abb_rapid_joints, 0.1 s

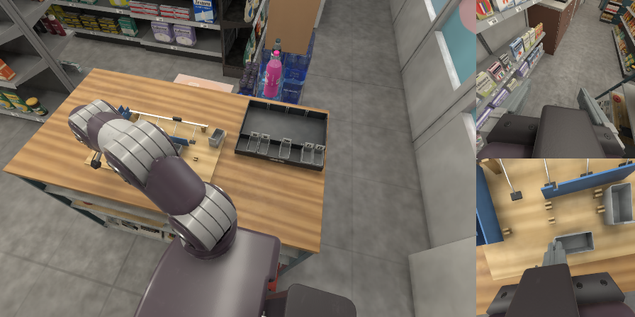R joints 23 52 41 47 -32 38 93, 504 -455 936, -2 -34 -94, -100 3 1, 3. L joints 64 -8 41 131 -61 -51 16, 338 411 1182, 85 18 -50, 21 -98 0, 94. Torso joints 851. Base. Head -75 58. Camera -40 -67 1713, 13 -51 -85, -97 -26 0
T_ROB_R: MoveAbsJ [23.0,52.2,40.5,46.6,-31.5,37.8,93.3], vmax, fine, tool0;
T_ROB_R: g_MoveTo 2.9;
T_ROB_L: MoveAbsJ [64.3,-8.0,41.4,130.7,-61.1,-51.4,15.8], vmax, fine, tool0;
T_ROB_L: g_MoveTo 94.0;
Set_torso [851.3];
Set_base [0.0,0.0,0.0];
Set_head [-75.1,58.1];

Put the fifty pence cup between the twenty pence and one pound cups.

T_ROB_R: MoveAbsJ [23.2,45.1,40.8,50.8,-29.8,40.1,91.2], vmax, fine, tool0;
T_ROB_R: g_MoveTo 0.0;
T_ROB_L: MoveAbsJ [64.5,-8.0,41.4,130.8,-61.2,-51.4,15.8], vmax, fine, tool0;
